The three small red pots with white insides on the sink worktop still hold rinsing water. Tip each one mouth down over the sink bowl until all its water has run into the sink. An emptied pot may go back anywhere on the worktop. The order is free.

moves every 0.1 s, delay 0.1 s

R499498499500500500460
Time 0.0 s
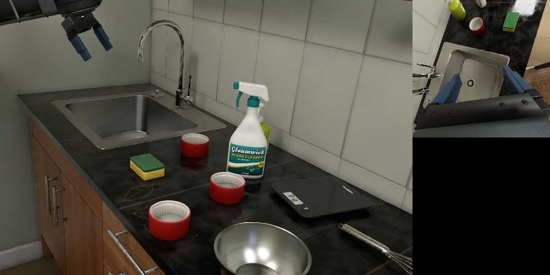C522 R420560573556582488454518413094e424508498

R504501498500500500460e497495496
R511504496499499500460e493487491
R523509493499498499500e489484484
R535514491499497499500e490495479
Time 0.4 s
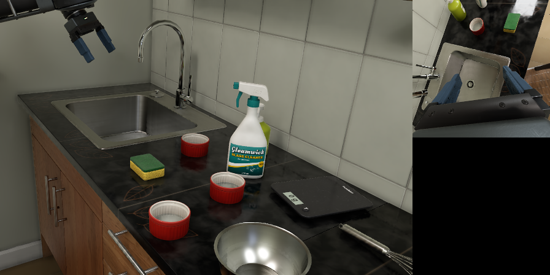C522 R424561572556582488455517412089e423505496

R542517488498496499460e492506478
R546520487497495499465
R546521488497495498500
R546522488496494498500
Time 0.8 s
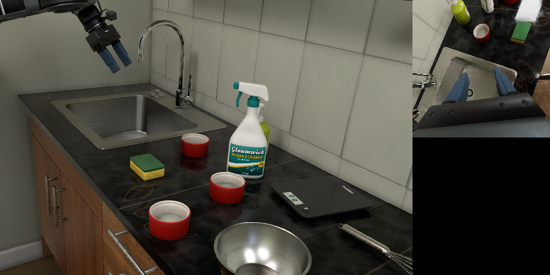C522 R442570568558581488461514409053e419506487

R545522487496494498500
R546522487496494497500e498512490
R545523488496494497500
R545524488496493498500
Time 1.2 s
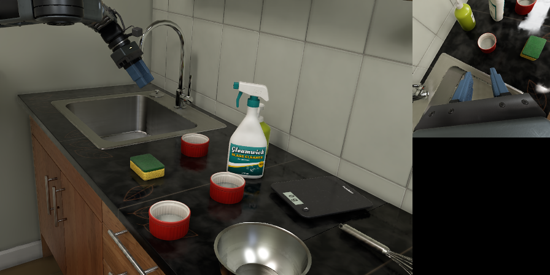C522 R462580563561578488469510405040e419512483

R544525488497494498500
R544526488497494498500
R543526489496494498500
R543527488496494498500
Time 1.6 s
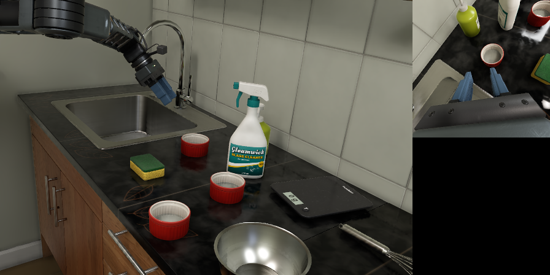C522 R481592558564576489478505403040e419519482

R540525489497495497500e505514507
R536523491498495498500e505515507
R528517494498496499500e504512506
R518511495499498499500
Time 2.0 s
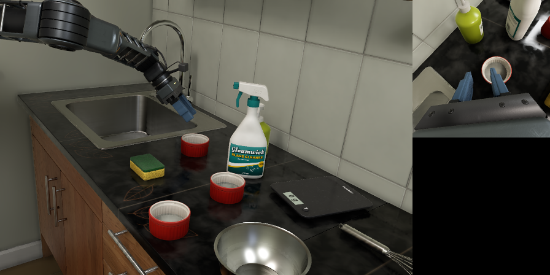C522 R498603554566574490485501401040e421526484

R509506498
hold
hold
hold
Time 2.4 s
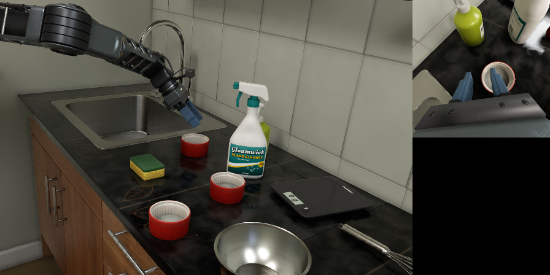C522 R502606554567574491486500401040e422529485

hold
hold
R498496499
hold
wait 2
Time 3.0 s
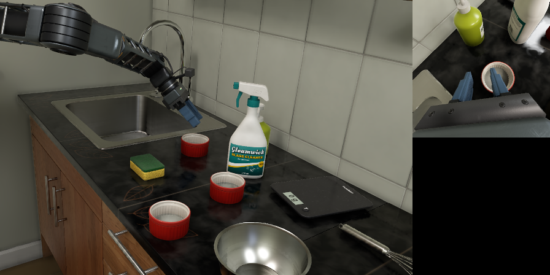C522 R502605554567574491486500401040e422528485

R500504500500497500500
R503512499500495500500
R505520498
R505524498
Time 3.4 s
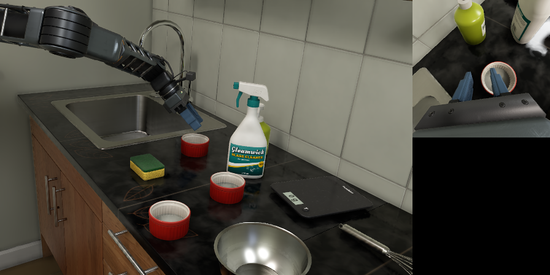C522 R503609553567574493490500400040e422530484

R504523499
R502519499
R501511499
R500507499
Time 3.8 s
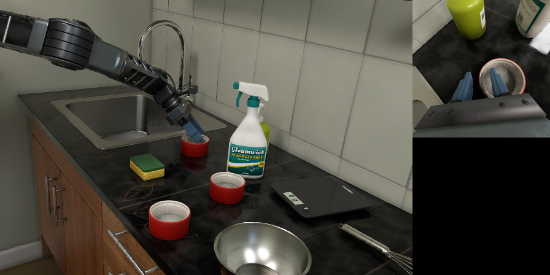C522 R504619553567574494491500400040e423537486

hold
hold
R499498500500500499460
hold
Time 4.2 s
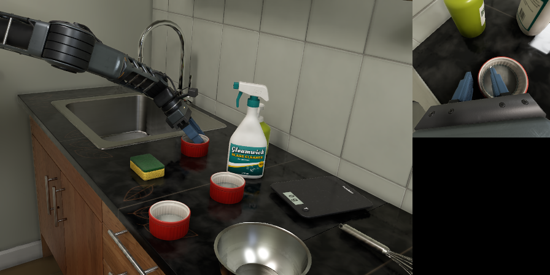C522 R505620553567574494490500400040e423539486

hold
hold
hold
hold
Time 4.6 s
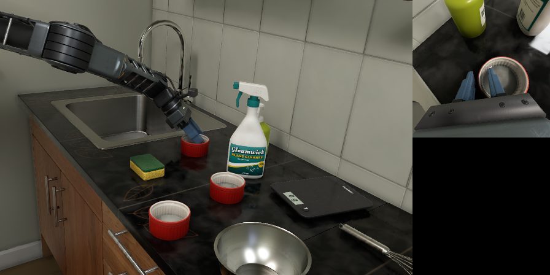C522 R505620553568573494490500400027e423539486

hold
hold
R499498499
hold
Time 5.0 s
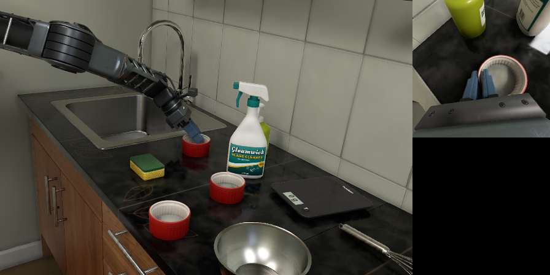C522 R505620553568573493491500400012e423539487

hold
hold
R499493500
R498486500
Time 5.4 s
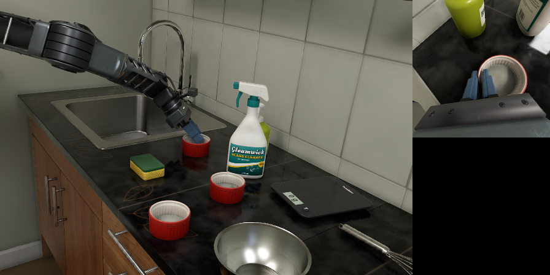C522 R505620553567574493490500400012e423539487

R497474501
R496465502500499500500
R490461508500497500500
R485464512500496500500
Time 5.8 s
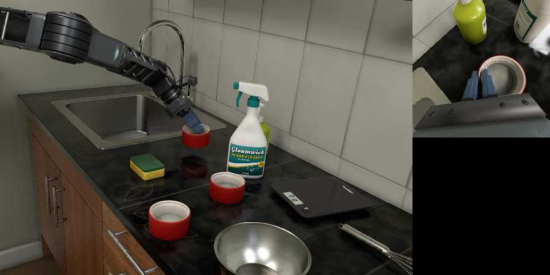C522 R504610554568574494491500400012e422533485

R485474512499496500500
R487487510499497500500e500489501
R492495506500498500500e501493503
Re500499500
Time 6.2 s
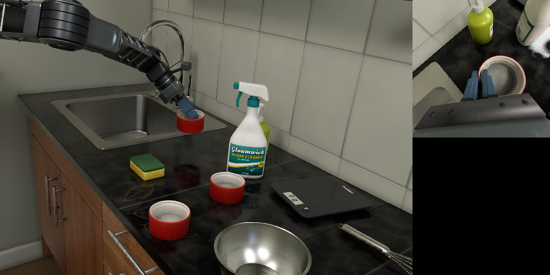C522 R498601559568574498496500400012e421526484

hold
hold
R491498506500498500500
R482498515499495500500
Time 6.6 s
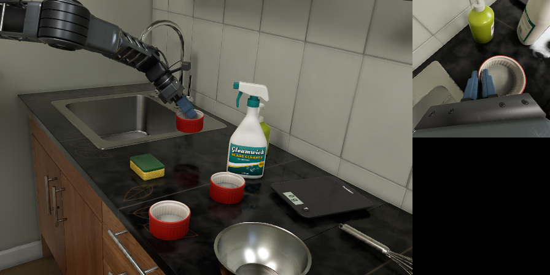C522 R498602559567574498497500400012e421526484

R470500525499491499500
R461502533500487499500
R456504537500486500500
R455504538500486500500
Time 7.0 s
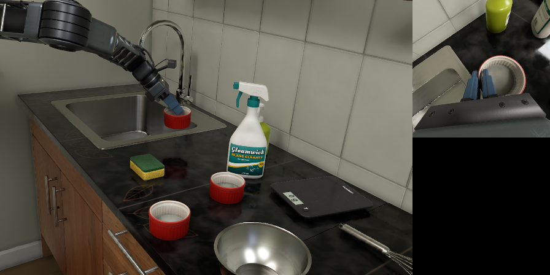C522 R484603571567573508512500401012e422526484

R454504538500486500500e506502513
R454504537500485500500
R454504537499485500500
R454503537500485500500
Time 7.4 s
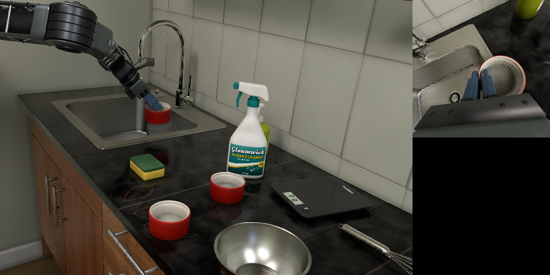C522 R465605586564573522533500405012e424528489

R453503538500486501500
R454504537501488502500
R457503536503491507500
R461501533505495512500
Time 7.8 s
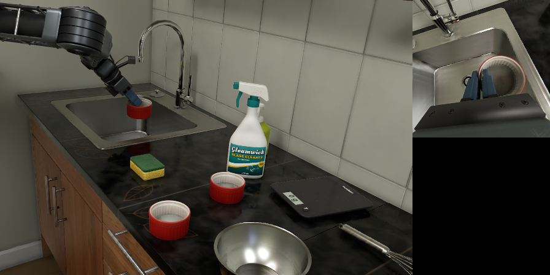C522 R445608602557575535550502413012e427531498

R467497528507499516500
R474496522507501517500
R482495516508502518500
R488494510508502518500
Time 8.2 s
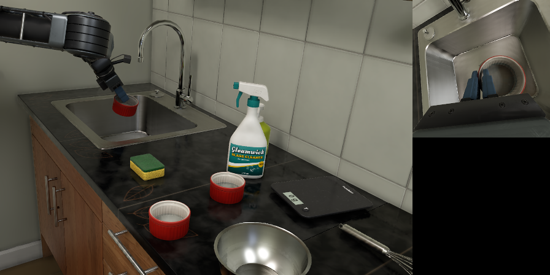C522 R432608613538582542548522415012e429534503

R493493504508501518500
R497493501507501518500
R499493500507502518500
R500492500507502518500
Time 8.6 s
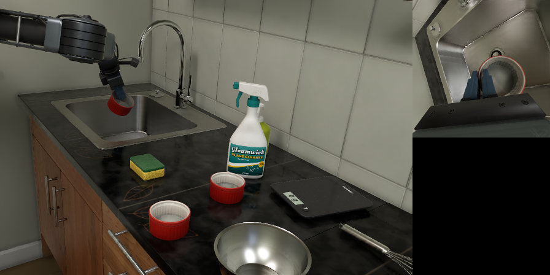C522 R430606616516585550537542417012e427536499

R500492499508501518500
R500491499508501518500
R500491499507502518500
R500492499507502518500
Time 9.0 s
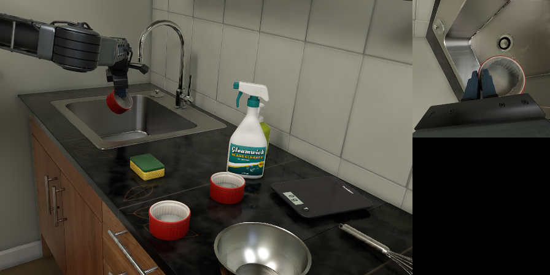C522 R430603616495580559521559422012e425540493

R500492499508502518500
R501491498507502518500
R502490498507502518500e492527495
R501491499508501518500e492528498
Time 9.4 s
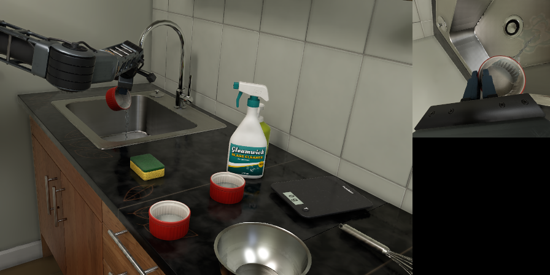C522 R431600615476570567501569428012e422551489

R501492499508501519500e492529500
R502491498508502519500e492528502
R503490498507502518500
R503490498507502518500
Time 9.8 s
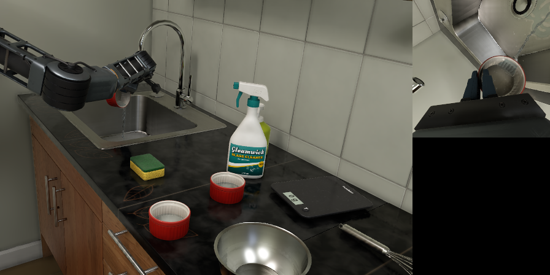C522 R432597615461553575479574436012e419562489

R502491498507502518500
R502491498508502518500e492523505
R503490498508501518500e493522507
R503491498507501518500e493521507
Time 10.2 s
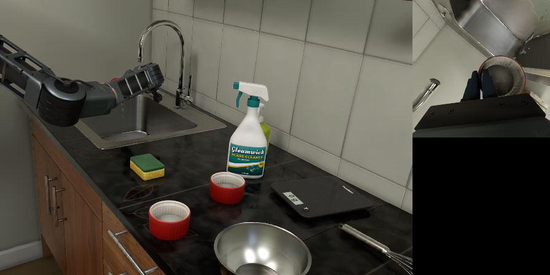C522 R434594615451533581457571445012e415573490

R503491498507502518500e492521507
R504491497508502518500e491521507
R504492497508502518500e488524509
R504492498508502518500e484532513
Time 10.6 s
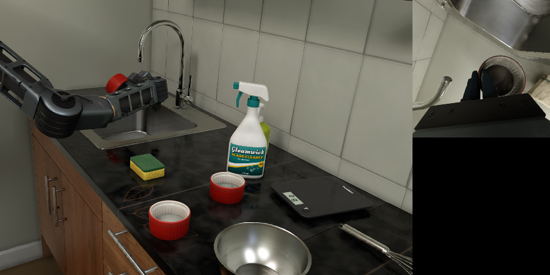C522 R436591614447511584438563453012e412582493

R503493498507502518500e480537517
R503495497507502518500e480534516
R503496497507501516500e482527515
R502497498506501513500e485522514
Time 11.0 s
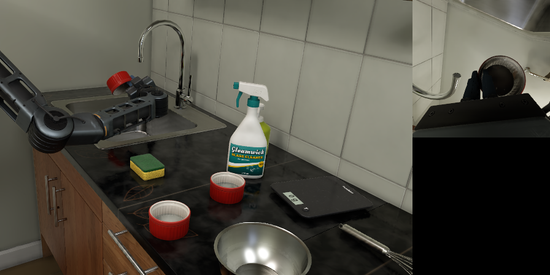C522 R438590613450489586422548460012e404596499

R500497499503501508500
hold
hold
hold
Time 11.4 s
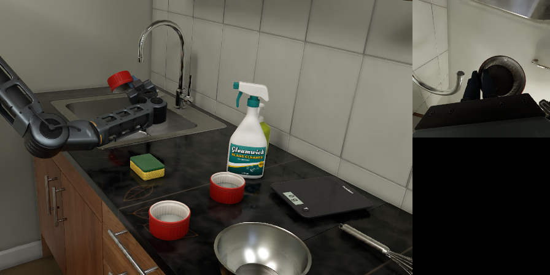C522 R438589613452481586417542463012e400601502

R498499501497500496500
R497499501493500492500
R497499501490500488500
R496499502488501486500
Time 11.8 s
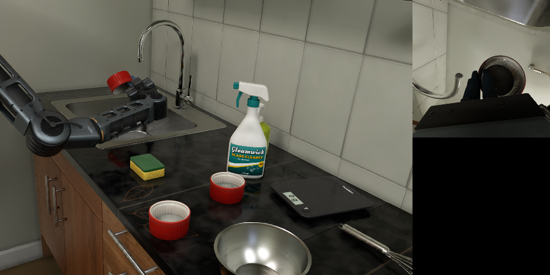C522 R438590613451491587421546460012e401599501

R496500503488501486500e514477486
R496500502487501486500
R497500501487501486500
R497500501487501485500
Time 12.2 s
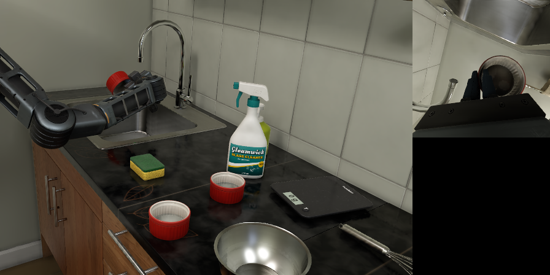C522 R437591615453517586431554452012e407590495

R496501502488500486500e514472490
R497501502488500486500
R499502500487501486500
R501501497487501485500
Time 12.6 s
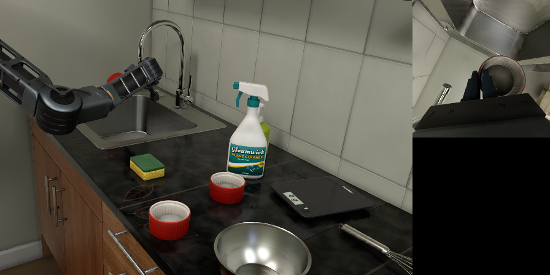C522 R436592615460542581443558442012e413579491

R504501494487501485500e513465493
R508501490487501486500e512464494
R513502486487501486500e510465494
R517502482488500486500e508467495
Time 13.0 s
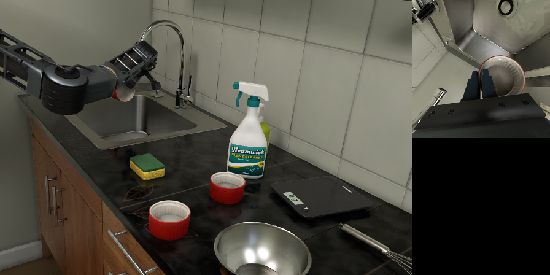C522 R439593612473564572456558432012e418565488

R521502478488500485500
R525501475487501485500
R529501471487501486500
R532501468487501486500e501471492
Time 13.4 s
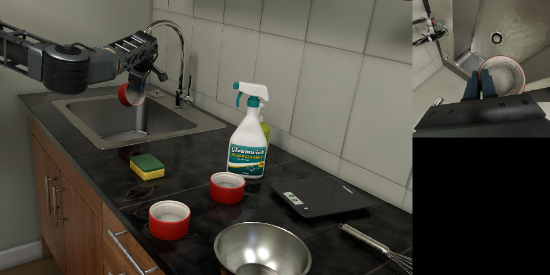C522 R449595603489580559468553422012e420552486

R533501467487501485500e501471494
R533501467487501485500e500473494
R534502467487501485500e500477496
R534501467487501485500e499480496
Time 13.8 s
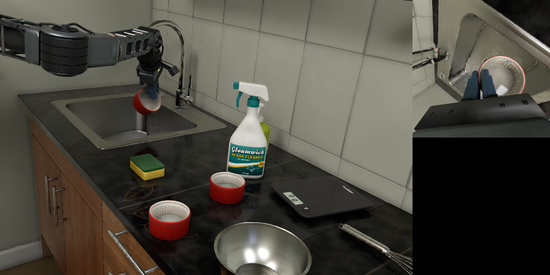C522 R464597589508590543478544413012e421540483

R535501466487501485500
R535501465487501486500
R534501466488501486500e499484498
R535500466488501485500
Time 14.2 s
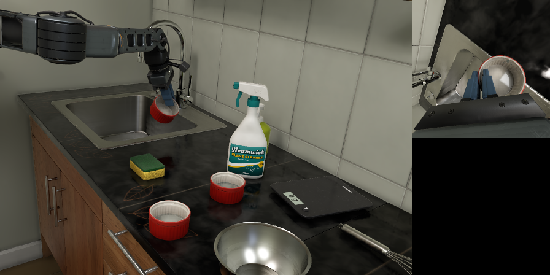C522 R480598576529592526485531406012e420533481

R535501466487501485500
R534504466487501485500
R531510469487501485500
R527516473487501485500
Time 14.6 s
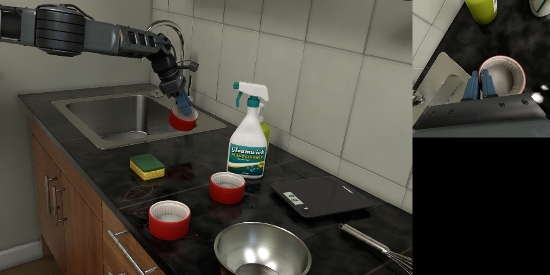C522 R495601562549587510490517402012e420529481

R520523480488501485500
R513526486489501487500
R506526493492501491500
R503523497496500495500
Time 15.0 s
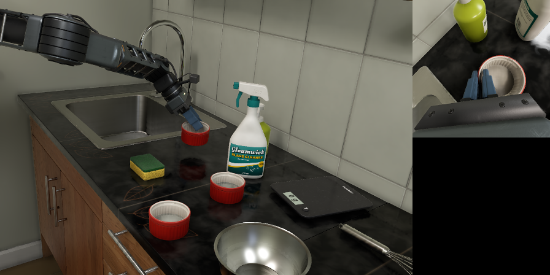C522 R504611554565576496491502400012e421534483

R501518498499500498500
R500513498e501507503
R499509499
R499505500499500499529
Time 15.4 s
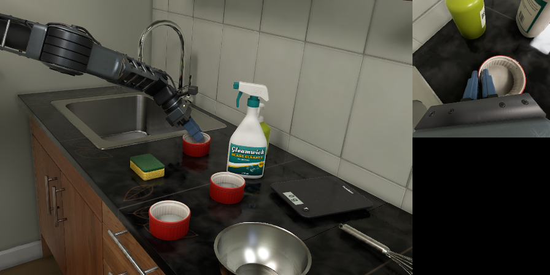C522 R505619553567574494491500400012e422540485

R498504500
R498502500501500500500
hold
R499501499
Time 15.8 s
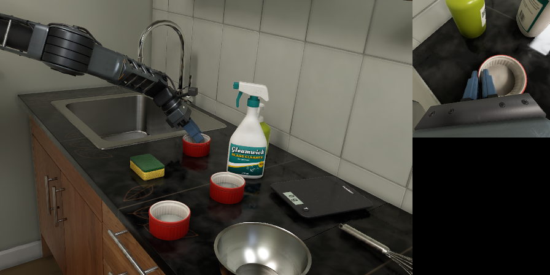C522 R505620553567574493491499400013e422541486

hold
hold
hold
hold
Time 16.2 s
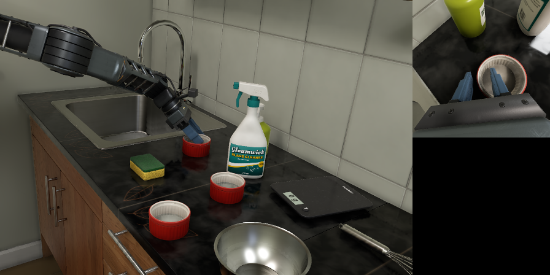C522 R505621553568573494491500400041e422541486

hold
R498488500
R497477500
R497462499500501500500
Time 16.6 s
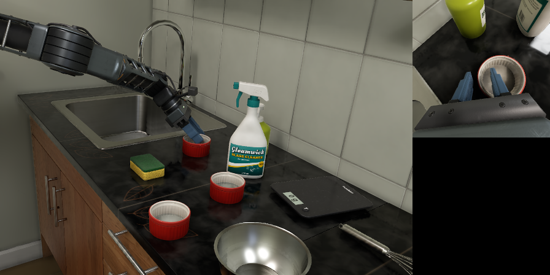C522 R505618553568573494491500400041e422540485

R496454498500502500500
R495450489500506500500
R494455478500511500500
R495472462500515500500
